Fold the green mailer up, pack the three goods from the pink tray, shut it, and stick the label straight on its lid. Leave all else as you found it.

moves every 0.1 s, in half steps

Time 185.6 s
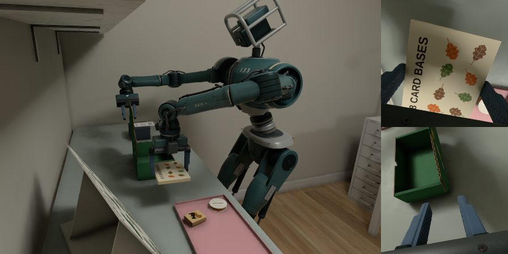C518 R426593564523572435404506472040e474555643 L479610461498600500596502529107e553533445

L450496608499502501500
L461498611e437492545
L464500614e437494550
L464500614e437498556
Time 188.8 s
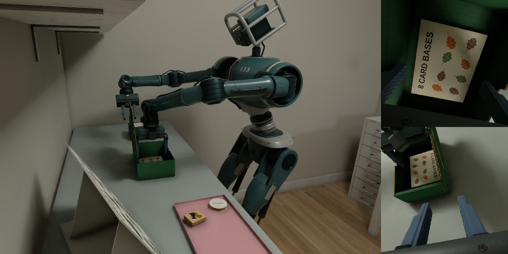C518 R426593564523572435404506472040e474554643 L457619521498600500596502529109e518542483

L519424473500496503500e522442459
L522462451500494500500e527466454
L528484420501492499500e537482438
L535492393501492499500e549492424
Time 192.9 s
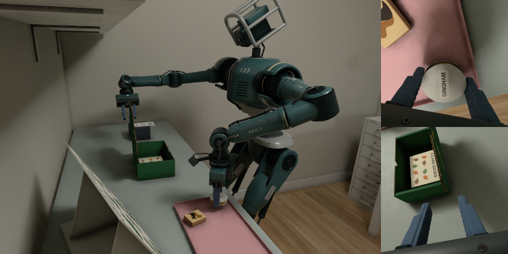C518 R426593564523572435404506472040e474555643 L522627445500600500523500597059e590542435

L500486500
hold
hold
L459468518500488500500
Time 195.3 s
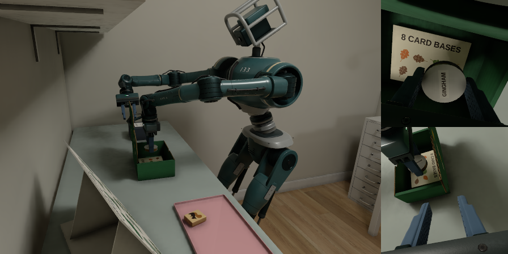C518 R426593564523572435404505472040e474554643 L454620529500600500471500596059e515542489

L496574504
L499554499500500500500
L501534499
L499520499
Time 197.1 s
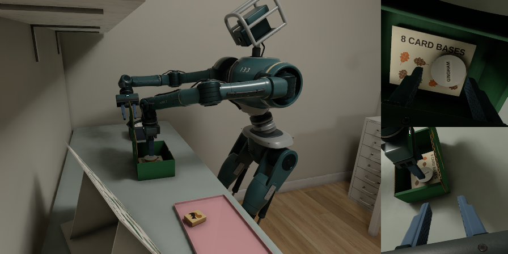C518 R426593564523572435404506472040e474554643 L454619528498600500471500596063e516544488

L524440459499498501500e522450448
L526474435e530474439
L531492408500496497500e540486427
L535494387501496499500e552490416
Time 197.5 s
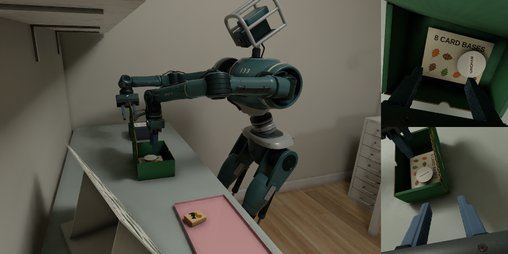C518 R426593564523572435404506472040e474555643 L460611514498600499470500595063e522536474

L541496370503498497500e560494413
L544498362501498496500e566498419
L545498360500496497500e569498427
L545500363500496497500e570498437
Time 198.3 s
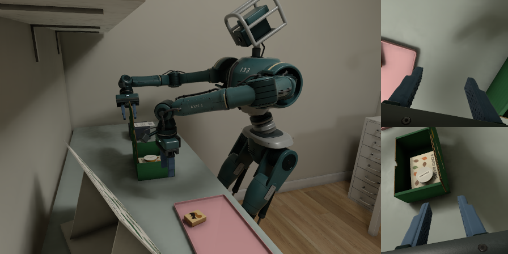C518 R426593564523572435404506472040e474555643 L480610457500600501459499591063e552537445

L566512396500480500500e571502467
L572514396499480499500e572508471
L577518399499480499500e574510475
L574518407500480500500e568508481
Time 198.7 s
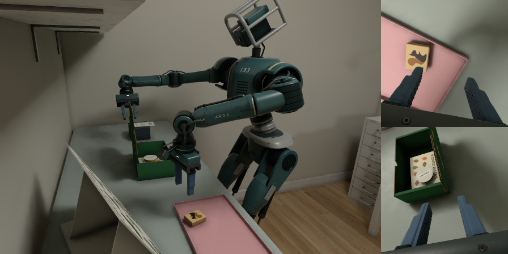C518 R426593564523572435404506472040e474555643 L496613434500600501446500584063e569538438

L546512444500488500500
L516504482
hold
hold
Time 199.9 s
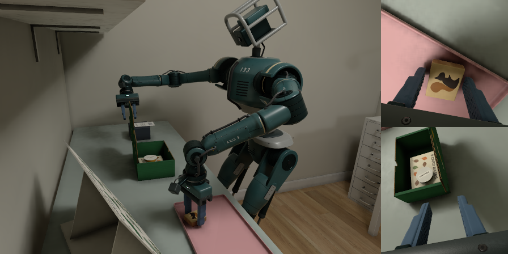C518 R426593564523572435404506472040e474554643 L502633425501600501443500582056e569546438

L500520500499500501500
hold
hold
L499500499500500500481
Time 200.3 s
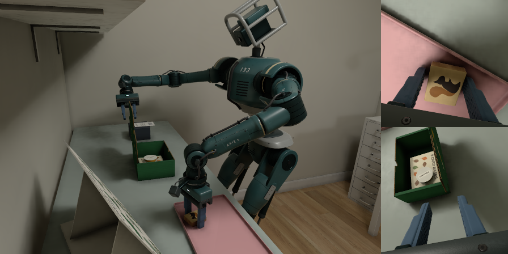C518 R426593564523572435404506472040e474554643 L502634425500600500443500582055e569547438

hold
hold
hold
L500494500
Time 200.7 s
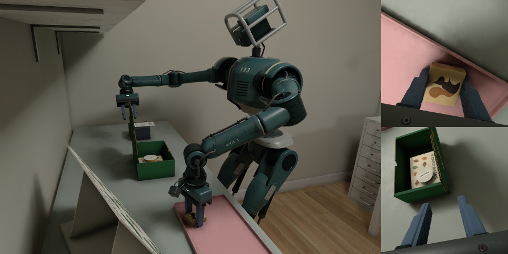C518 R426593564523572435404506472040e474554643 L502634425500600500443500582044e569547438

L500468500500500500492e506478497
L500446500
L501460501
L501486501
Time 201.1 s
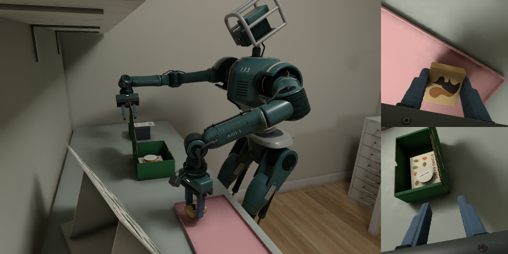C518 R426593564523572435404506472040e474554643 L502626425500600500443500582044e571543438

hold
hold
L477470534500508500500
L453444569500516500500
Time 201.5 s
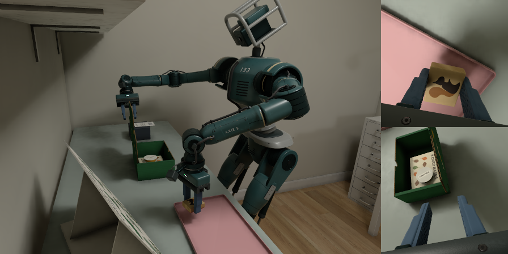C518 R426593564523572435404506472040e474554643 L499622430500600500446500584044e570542438

L440440587500520500500
L438454589500520500500e450478518
L434466590499520501500e438480525
L428474593500520503500e435486531
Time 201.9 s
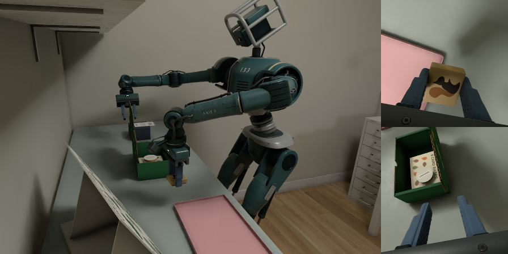C518 R426593564523572435404506472040e474555643 L484613450499600499460500591044e559537442

L428482598499520504500e433494535
L437486601499520504500e432494539
L451494604500514503500e440494539
L461498606500506503500e444496541
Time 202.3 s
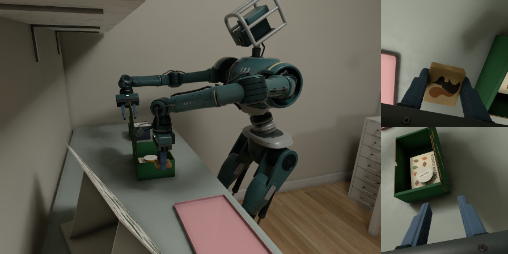C518 R426593564523572435404506472040e474554643 L471610473497600499471500596044e544535450

L466502609e442500546
L467500606e443502550
L469500600e447504552
L471502593e451504553
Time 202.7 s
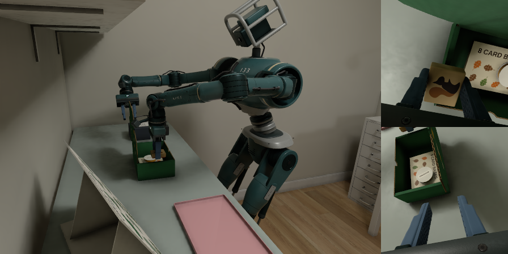C518 R426593564523572435404506472040e474555643 L464610496497600499471500596044e532536461

L472510580501500499500e457506553
L475520569
L481540549500500497500
L486554528500500497500
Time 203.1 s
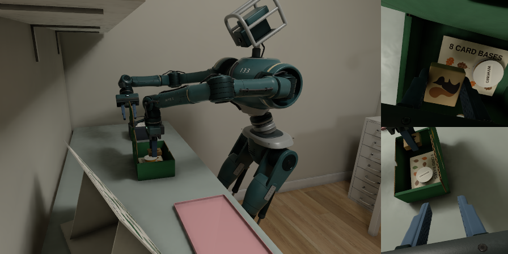C518 R426593564523572435404506472040e474555643 L460617510499600499471500596044e523539472

L491566511
L497566503501500499500
L500552497
L501534499
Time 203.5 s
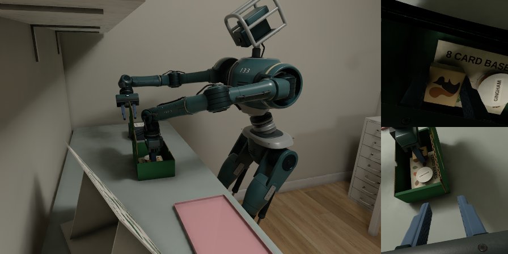C518 R426593564523572435404506472040e474555643 L459629510500600500471500596044e521548476

L500518500
L500512500
hold
hold
hold
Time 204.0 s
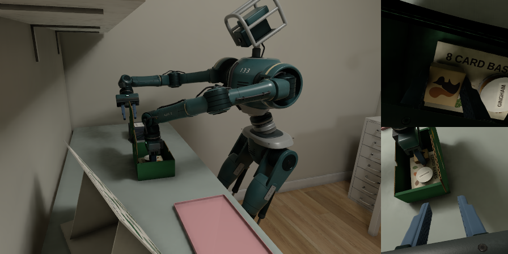C518 R426593564523572435404506472040e474555643 L459632510500600500471500596044e521550477

R506500475493500499500 L500500500500500500514
R512500449487500496500e497510480 L500494500
R515500438487500496500e496508476 L500466500
R513500445489502497500e496510479 L501434499500500500464
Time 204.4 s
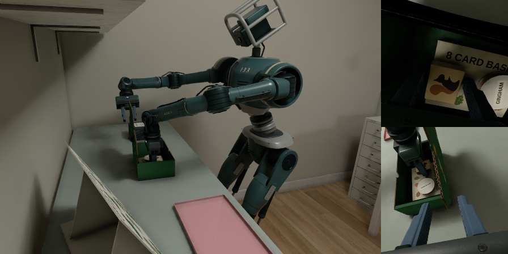C518 R428593555525567430404506472040e474556639 L459629510500600500471500596058e521548476

R509500466492500497500 L510412493500502503500
L520406486500508508500e527434456
L523426475507526513500
L522452462514544514500
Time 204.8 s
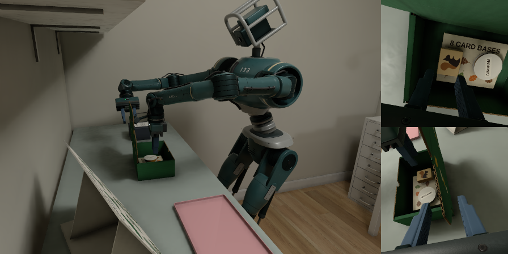C518 R429593551526564427404506471040e474558637 L462610507494600502480496598028e527536467

L520470449517552517500
L523476441517554517500
L525478439515554516500
L520480441517554517500
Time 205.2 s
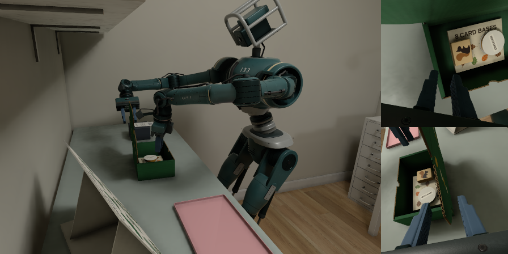C518 R429593551526564427404506471040e474558637 L467604495485597519521485596020e542538451

L516482448515554519500e557516461
L512482455513552524500e548514469
L502480462510550530500e545512475
L492482463507546535500
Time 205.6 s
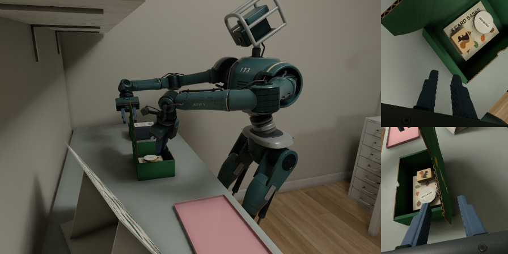C518 R429593551526564428404506471040e474558637 L470599484478591535560484579020e554541444

L482484462507544538500
L472484460508546540500
L465484461507546538500
L458486463507544538500
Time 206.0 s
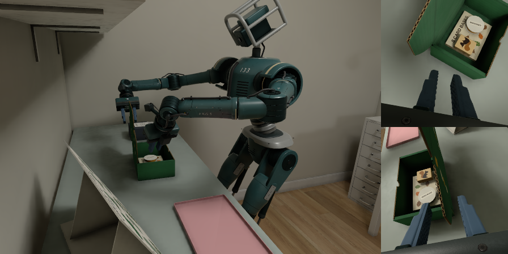C518 R429593551526564428404506471040e474558637 L464596475467581549585502553020e557547443

L451486467507544538500
L449488471505542537500
L468494484504526524500
L490498496500510508500
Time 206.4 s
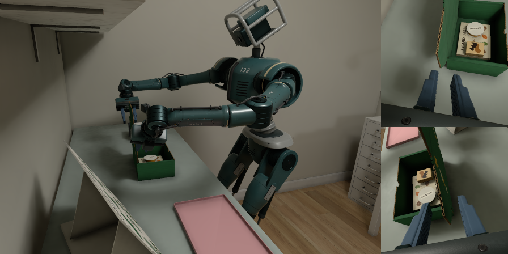C518 R429593551526564428404506471040e474558637 L455594470465570562593521529020e549552448

L501500499
hold
hold
hold
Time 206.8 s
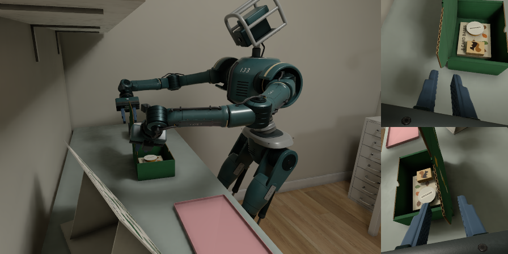C518 R429593551526564428404506471040e474558637 L455594469465570562593522528020e548552448

R512500466489502497500
R523500435477502494500
R520502438476502493500
R513500456476502493460
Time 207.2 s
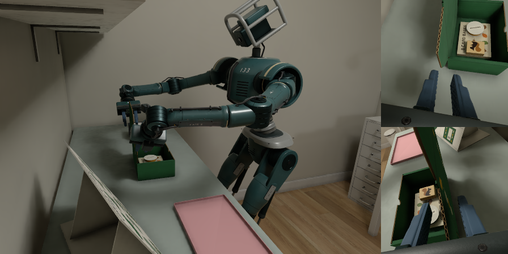C518 R433593540527551419404506472040e474563634 L455594469465570562593522528020e549552448

R507500479484502496500
hold
R500498500
hold
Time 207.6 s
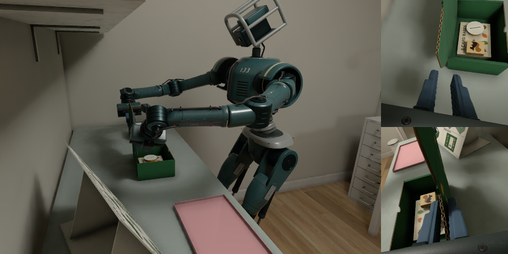C518 R433593538527547416404505472008e475566633 L455594469465570562593522528020e549552448

hold
hold
hold
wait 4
R501500499499498501500 L497500500
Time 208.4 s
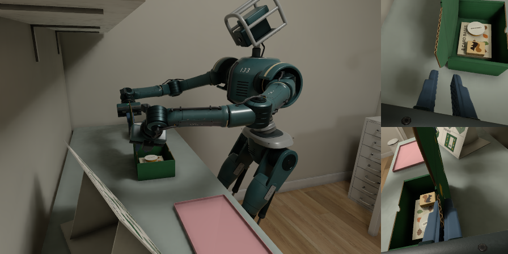C518 R433593538527547416404505472003e475566633 L455594469465570562593522528020e549552448

R507500501496500516500e503500520 L489496497
R516500504491500528500 L477492494
R525502509490500535500 L473492496
R531502512490500532500 L472494503501502501508
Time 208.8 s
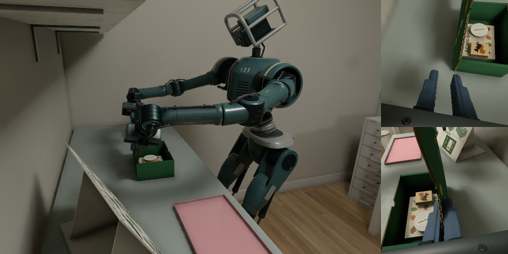C518 R438593539518547413405484472003e477567641 L450593468465570562594522528020e544552451

R521500507494500520500 L474496528500508500500
R508500503 L484498555500514500532
L508504557501516501500e500500500
L532512544506512500500
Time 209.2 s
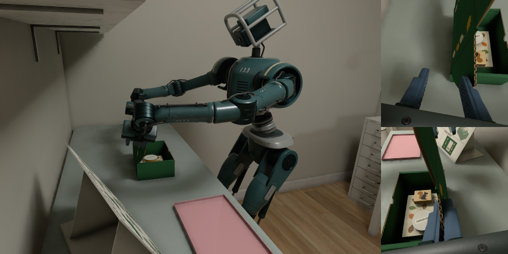C518 R440594540516546413406479472003e479568645 L449593479471569566596522518050e539551455

R501500499499500501500 L536512546517502503500
L526512558528496506500
L505506565534494509500
R499498496 L482500565535494510460
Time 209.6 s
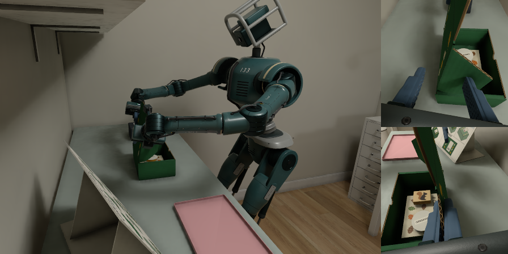C518 R440594540515546412406478472003e479568646 L453595491467553578594522525056e547559450

L471494559524496507460e484524518
L471492551511498503460e476504518
L485488542504500501460
L501488533500500500466
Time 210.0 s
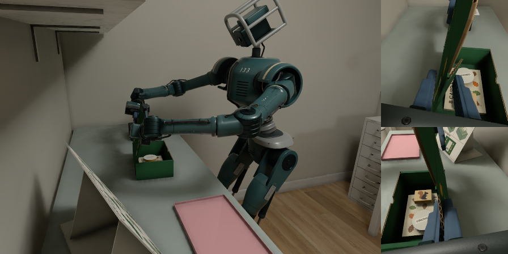C518 R439593540515546413406478473003e479568646 L449593501465546582594522527021e543562454

L504492516
hold
hold
hold
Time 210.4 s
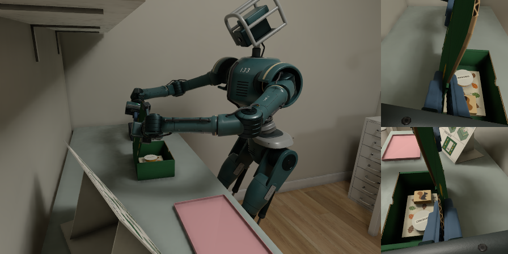C518 R440593540515546412406478472003e479568645 L450592502465546582594522527008e544561453

hold
R500500500499500501517
hold
hold
